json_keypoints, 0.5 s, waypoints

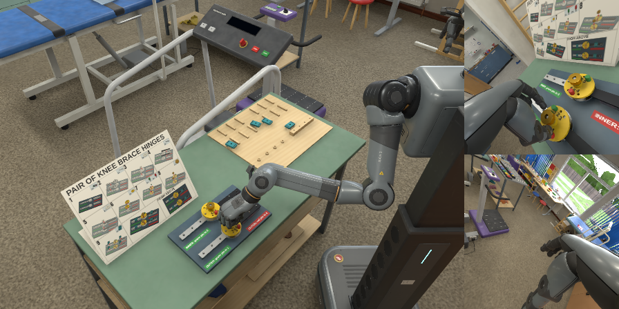R 471 -154 476, 0 -1 -100, 94 -34 0, 96, tips 17 -13 122, 29 106 123, 6 107 125, -18 107 121. L -76 671 91, 1 0 -100, 39 -92 1, 19, tips 16 -22 123, 26 -71 125, 6 -44 74, -13 -41 66. Base. Camera -823 680 1142, 72 -1 -70, -1 -100 0
{"right": {"points": [471.1, -153.3, 596.1, 416.3, -134.2, 476.2, 525.2, -174.2, 476.1], "thumb": [16.8, -12.7, 121.9], "index": [29.1, 106.0, 123.5], "middle": [5.6, 107.0, 124.6], "ring": [-18.0, 106.8, 121.1]}, "left": {"points": [-76.9, 671.6, 210.7, -67.9, 653.4, 90.8, -83.2, 689.1, 90.5], "thumb": [16.4, -21.9, 123.2], "index": [25.7, -70.9, 124.6], "middle": [5.6, -43.6, 74.2], "ring": [-13.1, -40.5, 65.9]}, "base": [0.0, 0.0, 0.000]}

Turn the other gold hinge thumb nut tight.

{"right": {"points": [472.0, -152.4, 595.8, 417.1, -133.3, 475.8, 526.0, -173.3, 475.7]}, "left": {"points": [-73.3, 667.3, 209.9, -53.5, 666.5, 90.0, -92.3, 668.7, 89.9], "thumb": [16.1, -22.3, 123.2], "index": [25.6, -70.6, 124.5], "middle": [5.6, -43.5, 74.7], "ring": [-13.2, -40.6, 66.1]}}
